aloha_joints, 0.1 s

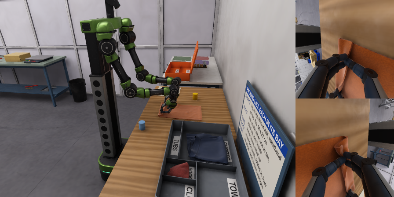R joints -15 15 78 4 -93 -158, 448 -75 31, -65 13 -74, -74 6 67, 0, tips 0 -6 145, 12 5 147, -12 6 148. L joints -13 15 78 4 -93 -160, 453 88 31, -66 -13 -74, 74 5 -67, 0, tips 0 6 145, 12 -2 145, -12 -3 147. Torso joints 678. Base. Camera 684 -1526 849, -22 88 -42, 97 22 -5
[-0.227, 0.262, 1.354, 0.072, -1.623, -2.788, 0.00, 0.000, 0.006, 0.145, 0.012, -0.002, 0.145, -0.012, -0.003, 0.147, -0.256, 0.256, 1.363, 0.070, -1.622, -2.752, 0.00, 0.000, -0.006, 0.145, 0.012, 0.005, 0.147, -0.012, 0.006, 0.148, 0.678, 0.000, 0.000, 0.000]

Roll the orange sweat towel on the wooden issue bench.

[-0.230, 0.249, 1.379, 0.065, -1.611, -2.786, 0.00, 0.000, -0.015, 0.132, 0.012, 0.011, 0.137, -0.012, 0.015, 0.136, -0.258, 0.242, 1.389, 0.065, -1.609, -2.751, 0.00, 0.000, 0.016, 0.132, 0.012, -0.013, 0.137, -0.012, -0.013, 0.138, 0.678, 0.000, 0.000, 0.000]
